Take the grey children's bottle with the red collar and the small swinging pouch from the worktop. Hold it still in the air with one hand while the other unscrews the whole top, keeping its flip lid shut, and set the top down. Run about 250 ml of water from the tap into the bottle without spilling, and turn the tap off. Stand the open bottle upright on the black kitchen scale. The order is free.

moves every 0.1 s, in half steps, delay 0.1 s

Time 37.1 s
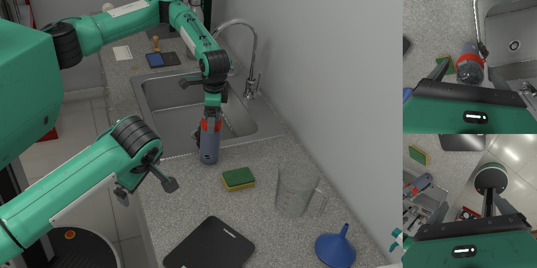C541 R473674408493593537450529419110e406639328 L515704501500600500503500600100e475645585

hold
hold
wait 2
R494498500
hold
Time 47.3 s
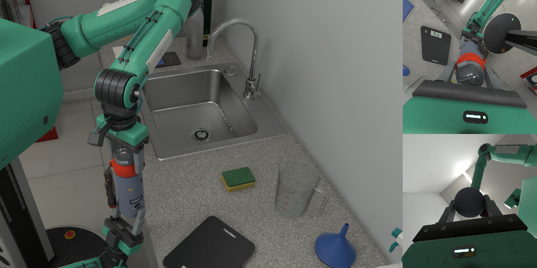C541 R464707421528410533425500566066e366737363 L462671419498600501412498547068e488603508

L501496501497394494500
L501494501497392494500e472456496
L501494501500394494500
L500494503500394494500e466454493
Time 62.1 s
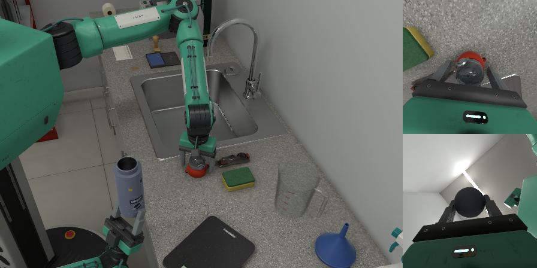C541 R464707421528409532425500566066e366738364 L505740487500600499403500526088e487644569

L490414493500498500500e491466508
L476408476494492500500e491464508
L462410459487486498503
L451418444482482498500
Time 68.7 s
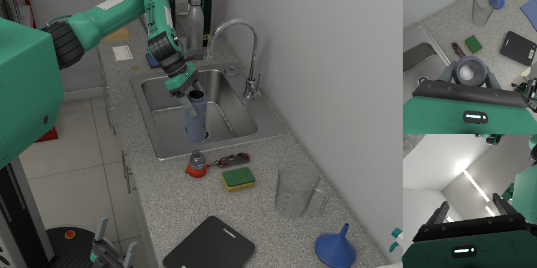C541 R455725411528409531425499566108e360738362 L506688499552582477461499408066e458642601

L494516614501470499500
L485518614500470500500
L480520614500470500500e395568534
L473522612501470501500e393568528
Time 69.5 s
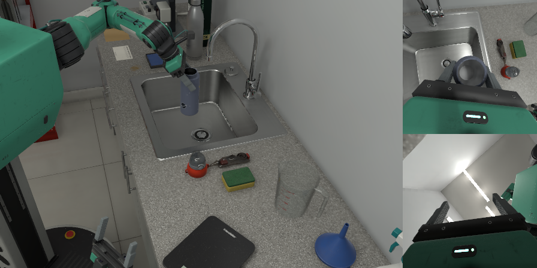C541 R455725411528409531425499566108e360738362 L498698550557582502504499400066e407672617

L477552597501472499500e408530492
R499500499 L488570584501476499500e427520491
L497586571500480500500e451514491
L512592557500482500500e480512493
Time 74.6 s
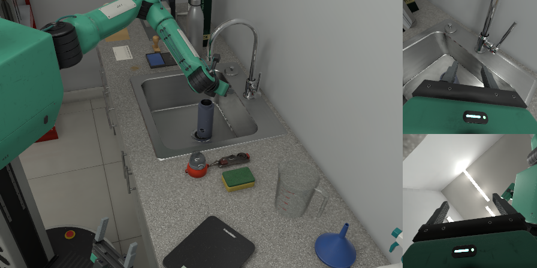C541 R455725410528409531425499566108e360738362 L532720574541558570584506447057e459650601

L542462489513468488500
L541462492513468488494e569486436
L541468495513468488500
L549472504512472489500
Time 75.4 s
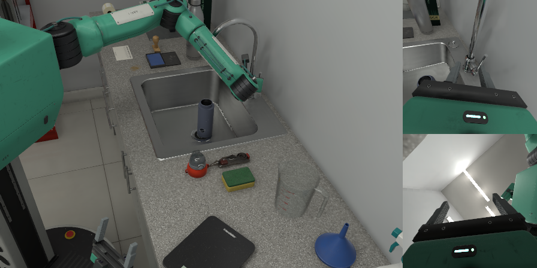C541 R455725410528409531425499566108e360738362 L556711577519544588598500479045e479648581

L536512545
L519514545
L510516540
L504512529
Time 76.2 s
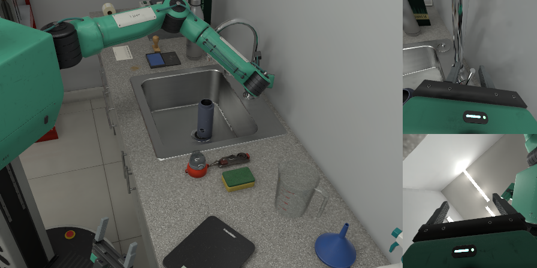C541 R455725410528409531425499566108e360738362 L565716589519544588598500479045e480650580

L496498498500500500460
L496498498500500500460
L497498500500500500470
hold
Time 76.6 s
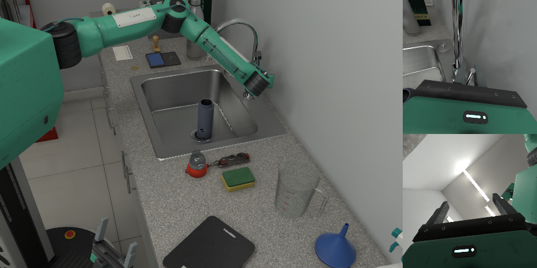C541 R455725410528409531425499566108e360738362 L565716589519544588598500479011e480650580

hold
L497496500
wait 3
L489496497505500485500
L482496492511500471500
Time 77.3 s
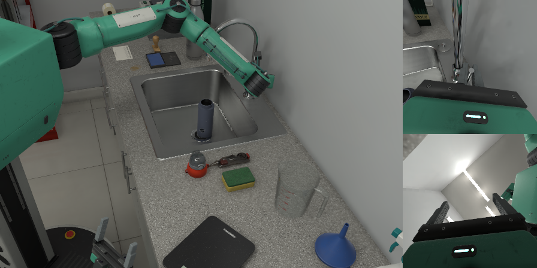C541 R455725410528409531425499566108e360738362 L564716589519544588598500479011e479650580

L478498491514502462500
L476498489514502460500
L476500489516500458500
L478502491514500460500
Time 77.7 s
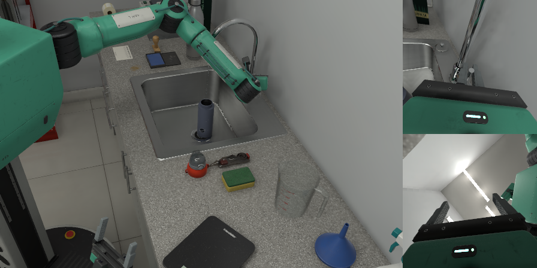C541 R455725410528409531425499566108e360738362 L560716587528531591595480478011e478652582

L479504489514502460500
L479506489514502460500
L483506491513502467500e506530492
Re506496497 L490504493510502475500e503526492
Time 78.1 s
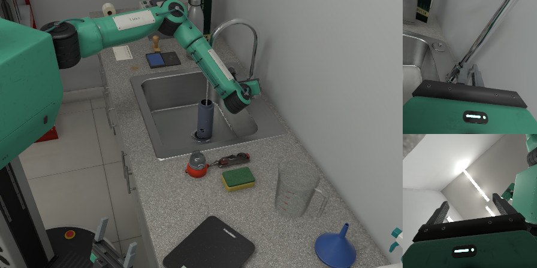C541 R455725410528409531425499566108e360738362 L555717586534512593586455474011e478656582

L496502496506500486500e505516490
Re506492500
hold
L503498497502502496500
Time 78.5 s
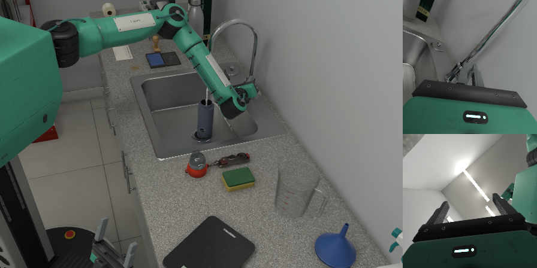C541 R455725410528409531425499566108e361738362 L554718585534507594583450474011e477658582

hold
hold
hold
hold
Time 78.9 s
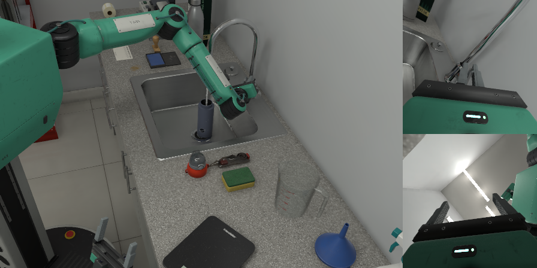C541 R455725410528409531425499566108e361737362 L554718585534507594582450473011e477658582

hold
hold
hold
hold
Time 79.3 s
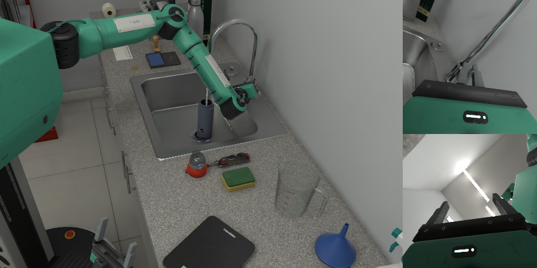C541 R455725410528409531425499566108e361737362 L554718585534507594582450473011e477658582

hold
hold
hold
hold
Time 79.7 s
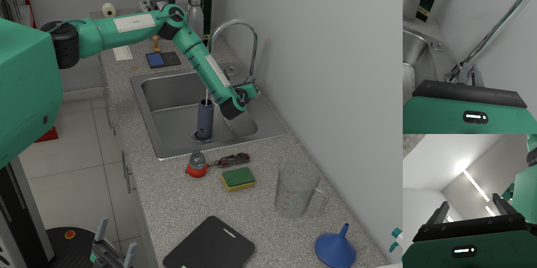C541 R455725410528409531425499566108e361737362 L554718585534507594582450473011e477658582

hold
hold
hold
hold
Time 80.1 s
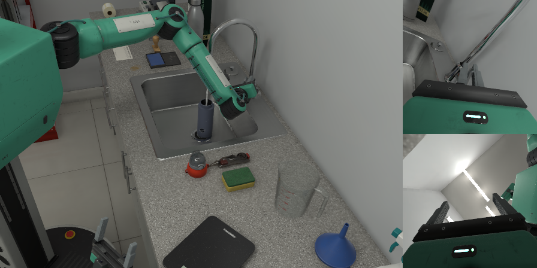C541 R455725410528409531425499566108e361737362 L554718585534507594582450473011e477658582

hold
hold
hold
hold
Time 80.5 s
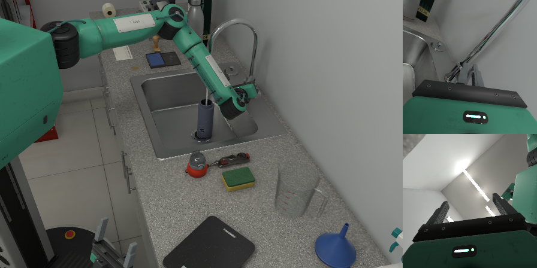C541 R455725410528409531425499566108e361737362 L554718585534507594582450473011e477658582

hold
hold
hold
L504498496500502500500
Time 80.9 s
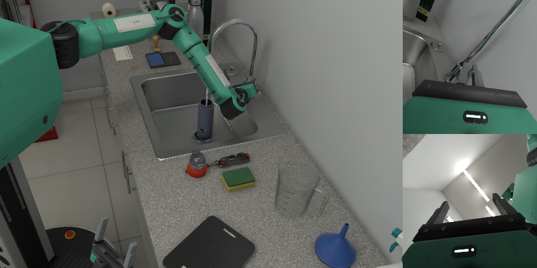C541 R455725410528409531425499566108e361737362 L554718585534507594582450473011e477658582

L511496500497502511500
L520492504490500525500
L524492505486500535500
L525494507484500536500
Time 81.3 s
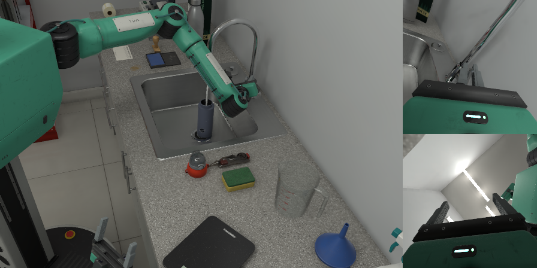C541 R455725410528409531425499566108e361737362 L556717586533515593588460475011e477657583

L525496507486502535500
L525498507484502536500
L524500505484502536500
L522500507484500536500
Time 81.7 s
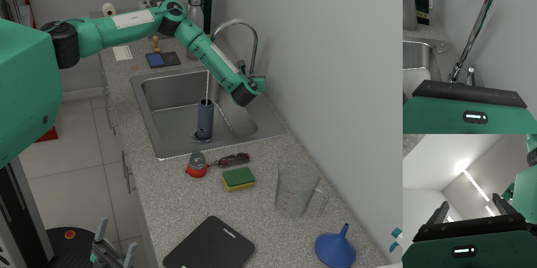C541 R455725410528409531425499566108e361737362 L560716587528530591595480478011e477655583

L522502507484500536500
L521504505484500533500
L513502502489500521500
hold
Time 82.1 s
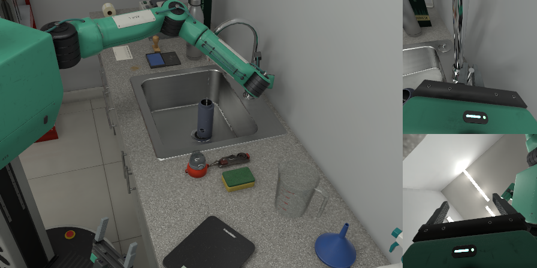C541 R455725410528409531425499566108e361737362 L565716589518544588598503479011e479654580

hold
L503500500
hold
L503500500498502504534
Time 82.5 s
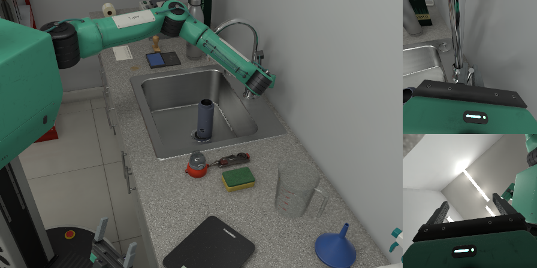C541 R455725410528409531425499566108e361737362 L565717589517546587598504479011e479654580

hold
hold
L496496498
L492492494
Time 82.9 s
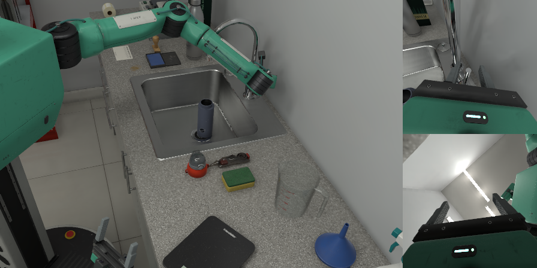C541 R456725410528409531425499566108e361737362 L566717589517547587598505479045e480654580

L490486480
L482480462
L467472443501500499500e500486500
L448472437502500496500e497486506
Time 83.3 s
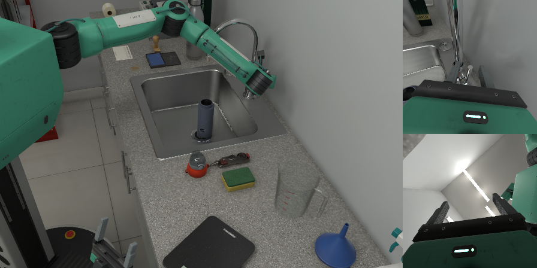C541 R455725410528409531425499566108e360737362 L564715584517547587597505478045e479652581

L425478439505500493500
L413488450503502492504
L419502468497510497500
L433514486494518503507
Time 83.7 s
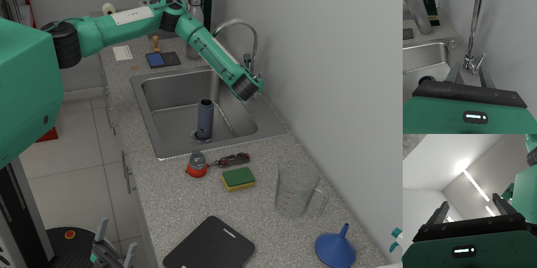C541 R455725410528409531425499566108e361737362 L549711572521545587597501476049e474651587

L443524500491526508500
L449528506488530511506
L451530509487532512500
L453532511487532512506
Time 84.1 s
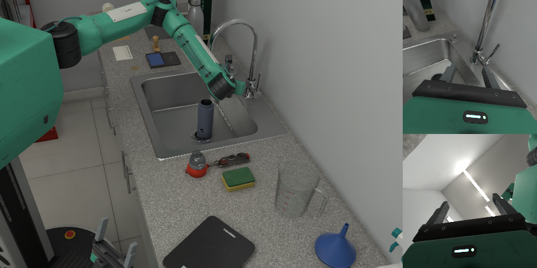C541 R455725410528409531425499566108e361737362 L538716573534552578591504458062e462652598

L451534512487532512500
L451534512487532512507
L451534512487534512500
L450532511487534512506
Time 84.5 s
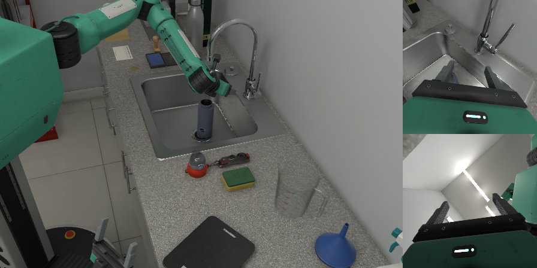C541 R455725410528409531425499566108e361737362 L529722575545561566580507440075e451652606

L450532511487534512500e416500536
L450532511487532512507e415502532
L451532509487532512500e418498529
L449534509487534512506e418494523
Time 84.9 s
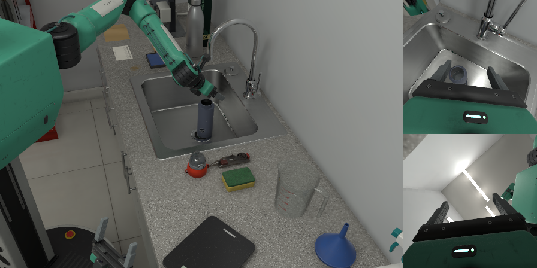C541 R455725410528409531425499566108e361738362 L519729577553571548562506422088e433652614

L449534509487534512500e420492519
L453534511487532512506
L463538510488530511500
L481546512490526509500
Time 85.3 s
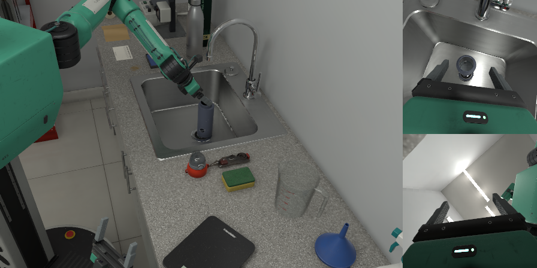C541 R455725410528409531425499566108e361737362 L509738580555580525539503408100e415649619

L508560514
L528566515
L533560513500502500500
L529548511
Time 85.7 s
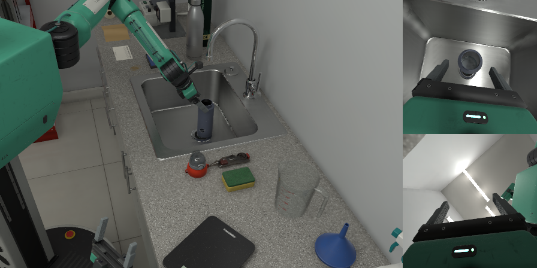C541 R455725410528409531425499566108e361737362 L510749582554582518530500405100e420649618

L522534509
L517524506
L508512503
hold
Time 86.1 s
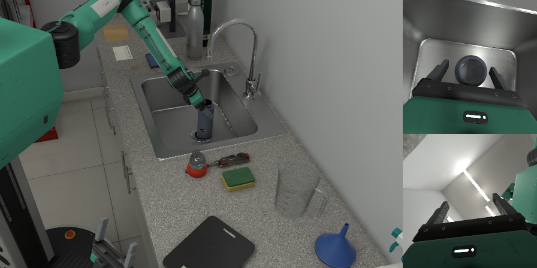C541 R455725410528409531425499566108e361737362 L516758585554582517530500405100e430651615

hold
L497496497499500499460
L499498499499500499460
L497498500501500499460
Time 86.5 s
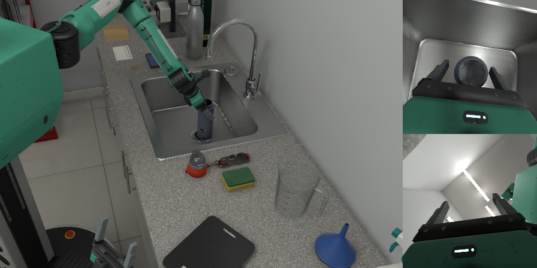C541 R455725410528409531425499566108e361737362 L517758585555582517530500405079e430651615

L497498500501500499460
L497498500500500500490
L497498500500500500490
L497498500501500501490
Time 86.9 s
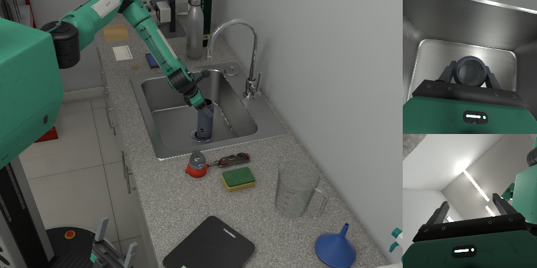C541 R455725410528409531425499566108e361737362 L517758585555582517530500405066e430651615

hold
hold
hold
hold
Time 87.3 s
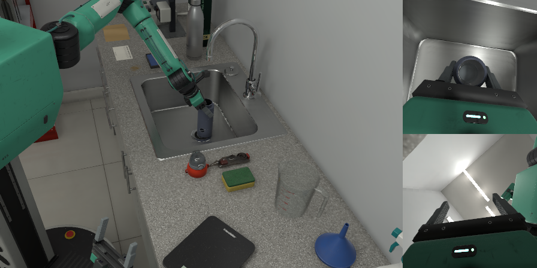C541 R455725410528409531425499566108e361737362 L517758585555582517530500405066e430651615

L497478500
L496456498
L492434494
L482420492
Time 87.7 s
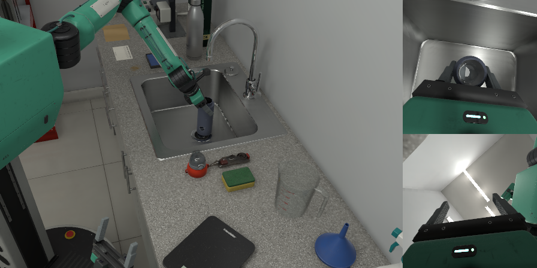C541 R455725411528409531425499566108e361737362 L516753585554583517530501405066e425649617

L465418483
L450420472
L439422466
L438422462
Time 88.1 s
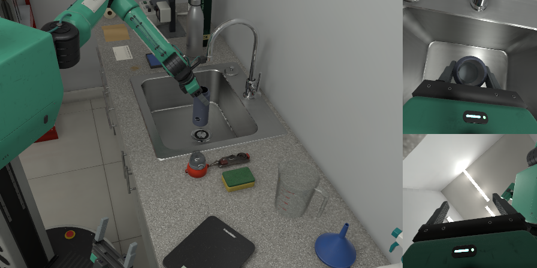C541 R455725410528409531425499566108e361737362 L509737581554582517530501404066e411646619

L444418459499502499500
L452412457499504499500
L462404453499510499500e450486499
L477402448500514497500e466494499
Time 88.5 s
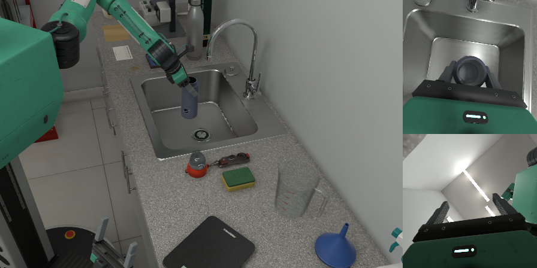C541 R455725410528409531425499566108e361737362 L498720573554583516527500404066e399642619

L496404439500518497500e496498498
L513412431499518499500e528508498
L536424421499520499500
L550440416500520497500
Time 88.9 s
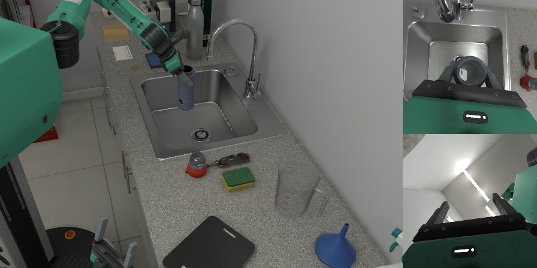C541 R455725410528409531425499566108e361738362 L498702560556583509515500401066e403643619

L562452411500518497500
L565462411499518499500
L562464408499518499500
L554466405500518497500
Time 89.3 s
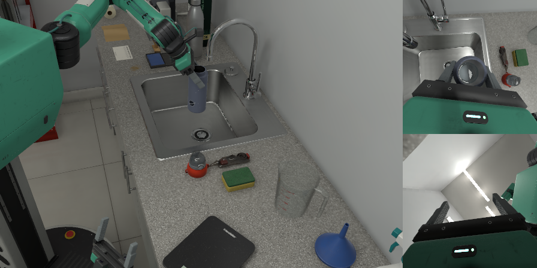C541 R455725410528409531425499566108e361738362 L511694542557582501502500400066e427646616

L544468397501518499500
L536472394501520499500
L525478391499518499500
L512480389499516499500
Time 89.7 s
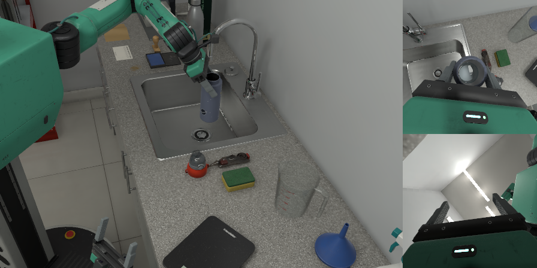C541 R455725410528409531425499566108e361738362 L520689521557582494488501401066e450650606

Re503498500 L498484385500514500500e598508435
L489488385499514499500e591502430
L484490385499514499500
L479494386500514500500
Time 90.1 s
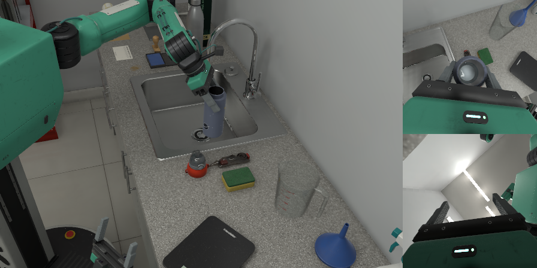C541 R455725410528409531425499566108e361737362 L520687500556582488480500402066e465651596

L479494386501514499500
L481494387500514497500
L482496386499514499500e566504407
L486498388500514500500e561502404
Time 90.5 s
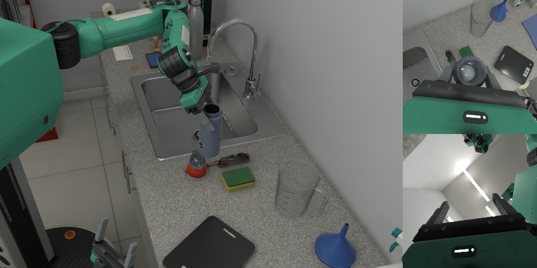C541 R455725410528409531425499566108e361737362 L516687474555582482469500405066e484653573

L491500386500514500500e555502398
L495502385500516500500e548506399
L502502387500516500500e540504401
L505504387500518500500e534506404
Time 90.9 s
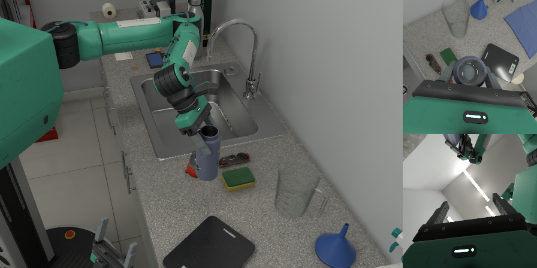C541 R455725410528409531425499566108e361737362 L515688450552582476459500409066e494654552

L510508390499518499500e525510403
Re503500503 L513510390499518499500e521510405
L516508390499516499500e517504409
L516514393500516500500
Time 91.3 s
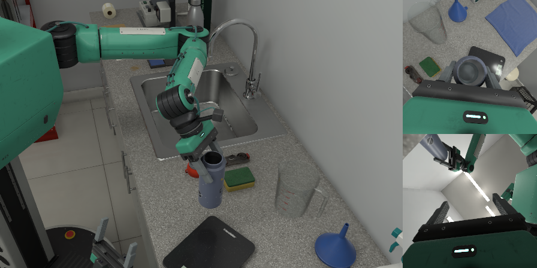C541 R455725410528409531425499566108e360738362 L518691426549582470448500415066e499655533

L517516400500516500500
L512528416500516500500
L508544447
L504558478500504497500
